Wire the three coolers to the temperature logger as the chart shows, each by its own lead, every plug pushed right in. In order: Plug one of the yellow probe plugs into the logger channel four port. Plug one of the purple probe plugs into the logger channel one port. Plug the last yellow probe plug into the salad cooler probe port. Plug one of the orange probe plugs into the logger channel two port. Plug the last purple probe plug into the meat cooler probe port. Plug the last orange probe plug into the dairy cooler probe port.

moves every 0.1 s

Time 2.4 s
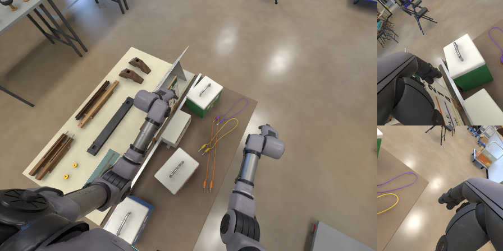C568 R587706313500600500548500587096t515488623i526605624m505606625r484606622l460602603e535643225 L476688351500600500452500412096t515512623i526395624m505394625r484394622l460398603e436651255 E528569

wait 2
Rr501490501l500498501
Rr504458494l505476507
Rr505437467l511447495
Rr503451447l512441467
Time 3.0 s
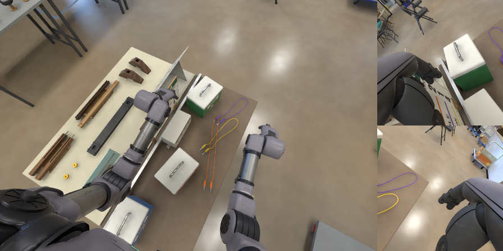C568 R587706313500600500548500588096t515488623i526605624m505606625r488560612l467573609e535643225 L476688351500600500452500412096t515512623i526395624m505394625r484394622l460398603e436651255 E528569

Rr501480455l507464454
Rr500498478l501491467
Rr500500493l499502486
Rl500501494
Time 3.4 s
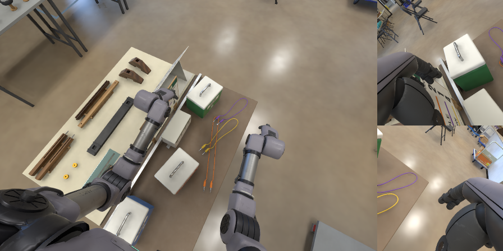C568 R587706313500600500548500587096t515488623i526605624m505606625r489540567l473538563e535643225 L476688351500600500452500412096t515512623i526395624m505394625r484394622l460398603e436651255 E528569

R502498492500501500500t500504501i500497501m500496500r500500499 L497494500501501500500t500497501i500503501m500504500r500504500l501503501
R506496480500502501500t500507501i499493501m500493500 L492485501504502500500t500493501i499507501m500507500r501507500l501505503
R510495465500504501500t500509501i499490501m500490500 L486475502507502499500t500490501i499510501m500510500r501510500l501507503
R514492454500505501500t500510500i499490500m500490500 L481466503509503498500t500490500i499510500m500510500r501510500l501505503
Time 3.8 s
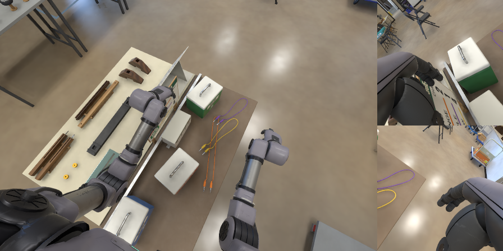C568 R590704305499600500551500586088t515495624i525597626m505599625r489540566l473538560e534646217 L472682352501600506450506414088t515505624i525403626m505401625r485401622l461403606e431651255 E528569

R514491450500505502500t500510500i499491500m500489500 L478462503509504498500t500490500i499509500m500511500r501510500l501505502
R514491449500505502500t500510500i499490500m500489500 L478460503510504498500t500490500i499510500m500511500r501510500l501506502
R515491448500506502500t500511500i499490500m500489500 L477460504510504498500t500489500i499510500m500511500r501510500l502508502
R516491446500506502500t500511500i499490500m500490500 L477459504510504498500t500489500i499510500m500510500r501511500l502509502
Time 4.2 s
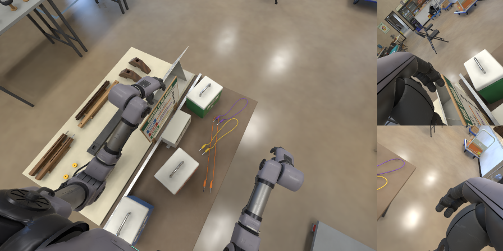C568 R596700282497600501558501581062t515508624i524585626m505585625r489540566l473538560e534652198 L463665354505598521445520419061t515492624i524415626m505415625r486414622l463411609e412648256 E528569

R516490447500506501500t500511500i499490500m500490500 L477459504510504497500t500489500i499510500m500510500r501511500l502510501
R515490448500506501500t500510500i499490500m500489500 L478462503510504497500t500495500i500502500m500502500r501506500l502509500
R515491448500506502500t500510500i499489500m500489500 L482468503508504498500t501482497i499509498m500505499r500504500l501507500
R516491447500505502500t500509500i499494500m500495500 L487476502506503498500t500501500i500503500m500503500l500499500
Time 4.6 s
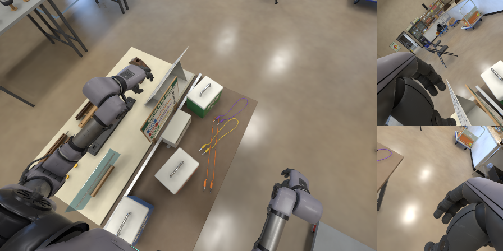C568 R602696259495600502565501576035t515521624i523571626m505571625r489540566l473538560e541652174 L454648356510594534441533426041t515479624i523424625m505423625r487424622l466423609e386634261 E528569

R517490446500505502500t500503500i500495500m500495500 L492485501t500501500r500501500l500501500
R515491448500506502500t500503500 Lt499506501l500502500
R517490448500506501500t500503499i500496499m500497499 L500499501501500500500i500499500
R516491448500506501500t501513497i499493498m500494498r500500498l500500498 L500501500
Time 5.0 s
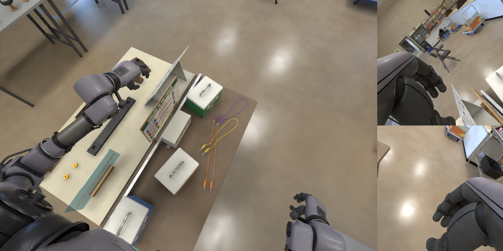C568 R609691236493600503571503570025t515526624i522566626m505566625r489540566l473538560e555640145 L452644357511592537441536428040t515481624i523426626m505426625r487425622l466425610e378627263 E528569

R513492456501505501500t500499500i500500499m500499500r500501500l500500499
R510493466501503501500t499497501i500503501m500502501r500500501l500500501
R506496479500502501500i500504501m500503501r500500501l500500501
hold
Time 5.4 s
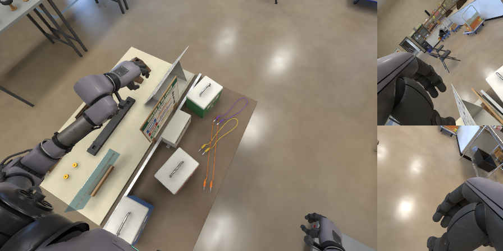C568 R613688220492600504575503566024t515527624i522566625m505566625r489540566l473538560e570620127 L452644357511592537441536428040t515481624i523425626m505426625r487425622l466425610e378627263 E528569

hold
hold
R500500499
B500499502
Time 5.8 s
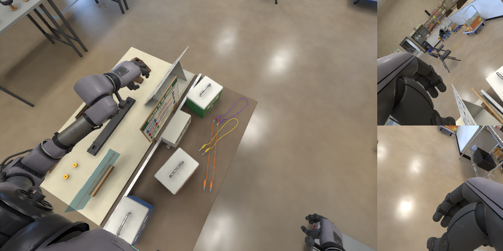C568 R613688220492600504575503566024t515527624i522566625m505566625r489540566l473538560e571619127 L452644357511592537441536428040t515481624i523425626m505426625r487425622l466425610e378627263 E528569

B499498507
B498496513
B497494520
B496491527
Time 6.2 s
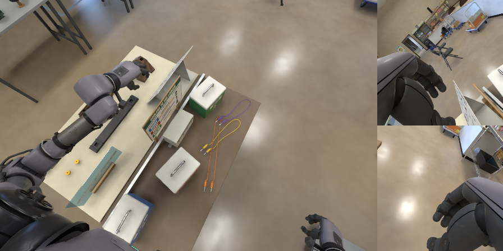C568 R613688220492600504575503566024t515527624i522566625m505566625r489540566l473538560e571619127 L452644357511592537441536428040t515481624i523425626m505426625r487425622l466425610e378627263 E528569

B494489533
B493487539
B493485545
B493483552
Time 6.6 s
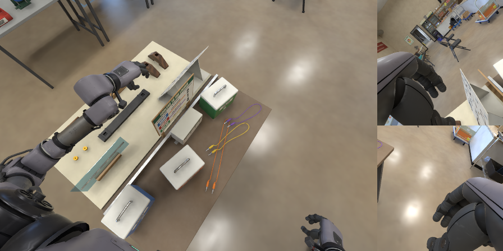C568 R613688220492600504575504566024t515527624i522566625m505566625r489540566l473538560e573619128 L452644357511592537441536428040t515481624i523425626m505426625r487425622l466425610e378627260 E528569

B492482556
B491480560
B491479564
B491477568
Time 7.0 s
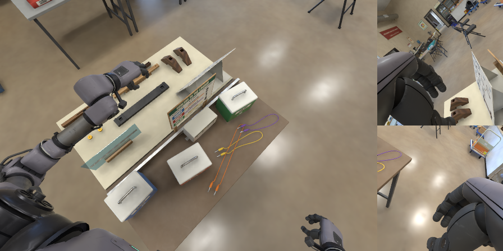C568 R613688220492600504575504566024t515527624i522566625m505566625r489540566l473538560e571619127 L452644357511592537441536428040t515481624i523425626m505426625r487425622l466425610e378627263 E528569

B490476573
B489475576
B489474580
B489473581
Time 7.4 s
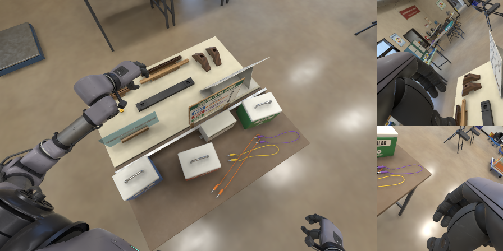C568 R613688220492600504575504566024t515527624i522566625m505566625r489540566l473538560e571619127 L452644357511592537441536428040t515481624i523425626m505426625r487425622l466425610e378627263 E528569

B489473581
B488473583
B488473583
B488472585
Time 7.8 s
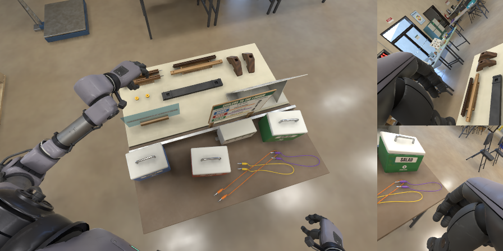C568 R613688220492600504575504566024t515527624i522566625m505566625r489540566l473538560e571619127 L452644357511592537441536428040t515481624i523425626m505426625r487425622l466425610e378627263 E528569

B489472582
B489473581
B489473581
B489475576
